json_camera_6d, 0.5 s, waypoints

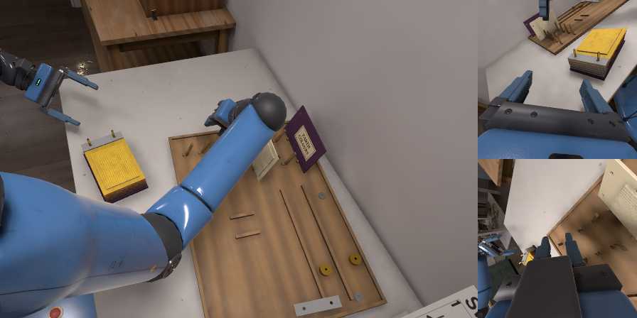R -55 -82 839, -48 3 88, 75 54 39, 32. L -399 -142 879, 86 42 28, -41 91 -9, 94. Base. Camera 758, 11 -57 -81
{"right": {"position": [-0.055, -0.082, 0.839], "rotation": [0.464, -0.841, 0.279, 0.745, 0.541, 0.390], "gripper": 0.032}, "left": {"position": [-0.399, -0.142, 0.879], "rotation": [0.290, 0.032, -0.957, -0.410, 0.907, -0.094], "gripper": 0.094}, "base": [0.000, 0.000, 0.000]}

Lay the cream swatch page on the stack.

{"right": {"position": [0.090, -0.036, 0.792], "rotation": [0.328, -0.911, -0.249, 0.837, 0.158, 0.523], "gripper": 0.032}, "left": {"position": [-0.399, -0.142, 0.879], "rotation": [0.290, 0.032, -0.957, -0.410, 0.907, -0.094], "gripper": 0.094}, "base": [0.000, 0.000, 0.000]}
